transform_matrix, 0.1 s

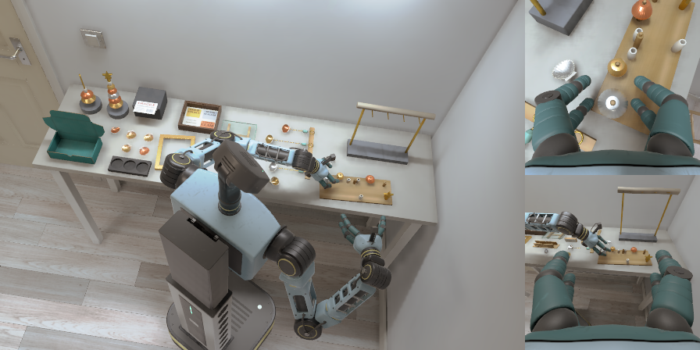R 332 -331 272, 76 56 -34, 59 -81 0, 112, tips 19 -66 131, 19 66 131, -19 66 131, -19 -66 131. L 566 -103 39, 54 -37 -76, -57 -82 0, 57, tips 19 36 131, 19 -36 131, -19 -36 131, -19 36 131. Base. Camera -450 -412 1608, 46 28 -85, 61 -79 6
right matrix: 0.273 0.591 0.759 0.332 0.199 -0.807 0.557 -0.331 0.941 -0.001 -0.338 0.272; gripper: 0.112; thumb: 0.019 -0.066 0.131; index: 0.019 0.066 0.131; middle: -0.019 0.066 0.131; ring: -0.019 -0.066 0.131
left matrix: 0.625 -0.567 0.536 0.566 -0.429 -0.824 -0.371 -0.103 0.652 0.002 -0.758 0.039; gripper: 0.057; thumb: 0.019 0.036 0.131; index: 0.019 -0.036 0.131; middle: -0.019 -0.036 0.131; ring: -0.019 0.036 0.131
base: 0.000 0.000 0.000

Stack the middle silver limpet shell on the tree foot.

right matrix: 0.273 0.591 0.759 0.332 0.200 -0.807 0.556 -0.331 0.941 0.000 -0.338 0.272
left matrix: 0.625 -0.567 0.536 0.566 -0.429 -0.824 -0.370 -0.103 0.652 0.001 -0.758 0.038; gripper: 0.055; thumb: 0.019 0.034 0.131; index: 0.019 -0.034 0.131; middle: -0.019 -0.034 0.131; ring: -0.019 0.034 0.131
